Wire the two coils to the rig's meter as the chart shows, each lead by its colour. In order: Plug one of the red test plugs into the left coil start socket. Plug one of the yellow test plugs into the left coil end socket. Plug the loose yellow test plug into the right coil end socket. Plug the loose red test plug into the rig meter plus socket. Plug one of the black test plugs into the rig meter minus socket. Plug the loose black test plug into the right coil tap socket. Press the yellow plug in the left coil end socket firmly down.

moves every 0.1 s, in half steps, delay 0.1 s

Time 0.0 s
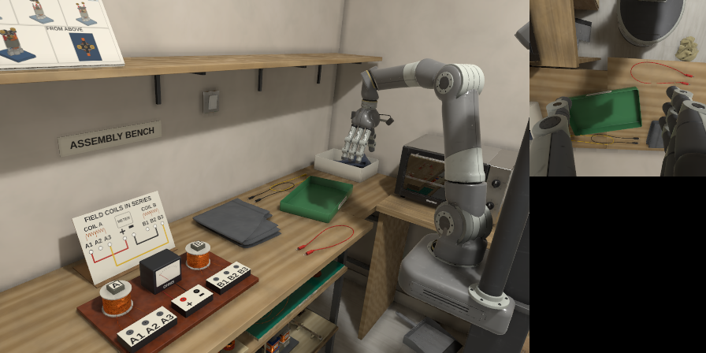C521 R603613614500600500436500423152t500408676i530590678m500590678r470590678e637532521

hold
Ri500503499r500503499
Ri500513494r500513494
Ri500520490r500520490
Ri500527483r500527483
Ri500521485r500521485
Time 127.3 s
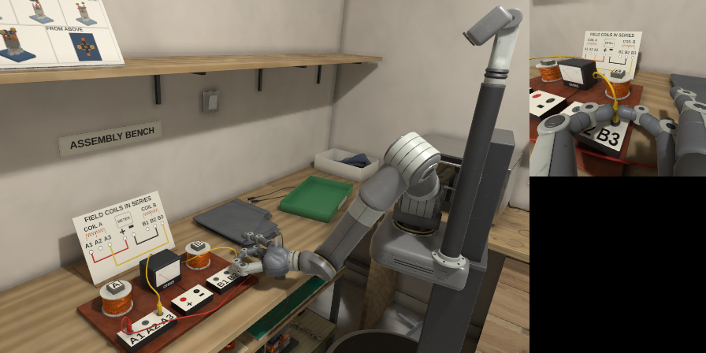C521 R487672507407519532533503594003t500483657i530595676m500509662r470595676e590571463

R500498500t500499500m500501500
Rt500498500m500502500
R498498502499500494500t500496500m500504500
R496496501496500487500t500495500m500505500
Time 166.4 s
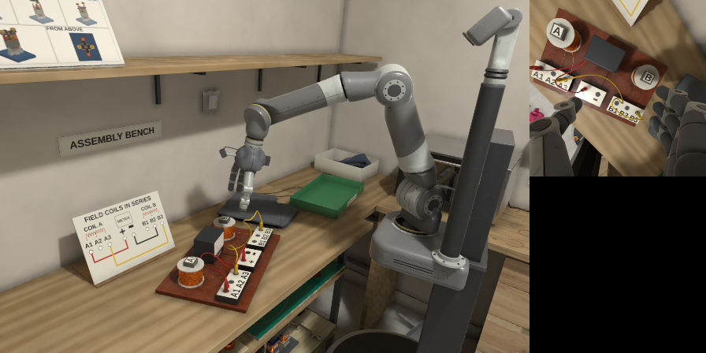C521 R493634547486599498477499597123t500426676i530572678m500572678r470572678e595535527

R598510565508454476500
R596520565510452476500
R592534564515452477500
R585548561517450479500
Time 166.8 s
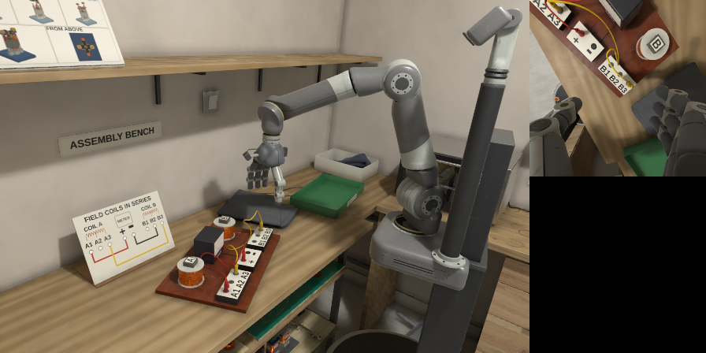C521 R515637561503600503444499583123t500426676i530572678m500572678r470572678e602532531

R574564555519448479500
R563578550519448481500
R549588539520452485500
R535590529518458489500e467512485
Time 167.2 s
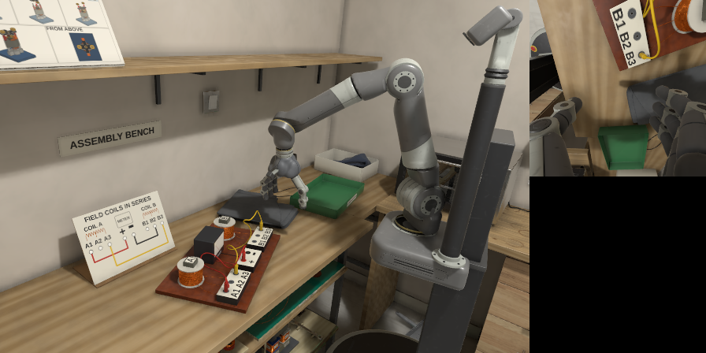C521 R530652573512597519417499555123t500426676i530572678m500572678r470572678e601533531

R523586518515466491500
R512576512511476494500
R507562505506488497500
R502550500502494500500
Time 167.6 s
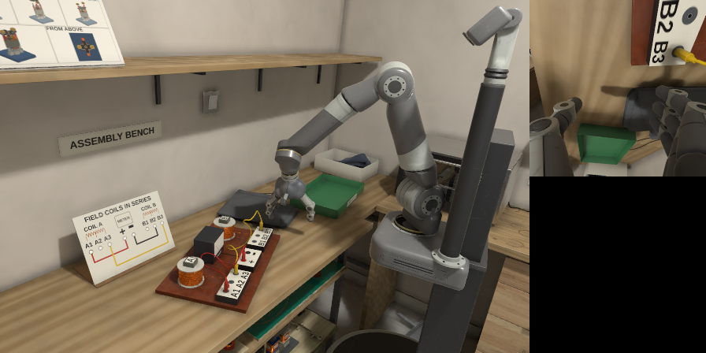C521 R535670577512594531406500535123t500426676i530572678m500572678r470572678e591537529

R500536500
R500524500
R500516500
R500510500
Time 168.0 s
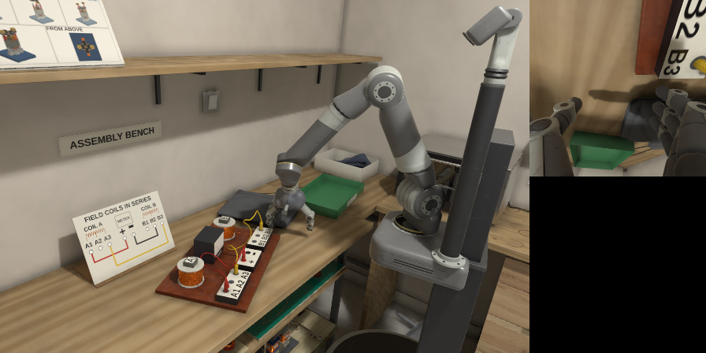C521 R535677577512594532406500533123t500426676i530572678m500572678r470572678e587539528

R500504500
hold
hold
R500500498
R499500496
